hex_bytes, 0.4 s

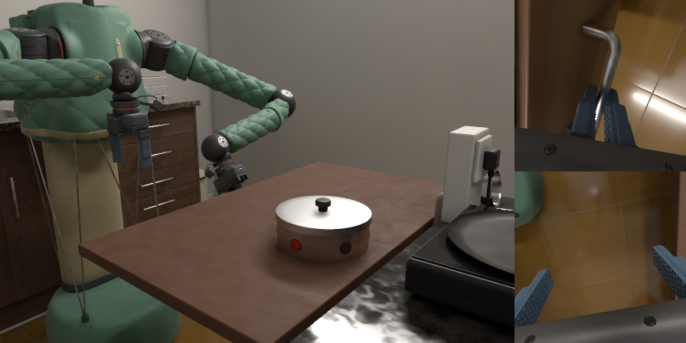R -325 253 1066, 0 100 0, 77 0 -63, 110. L -48 451 1248, 43 82 -38, -62 57 54, 10. Base. Camera 1146, 0 26 97, 100 2 0

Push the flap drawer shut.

800800800800800800001800799848800800800EFB800800800
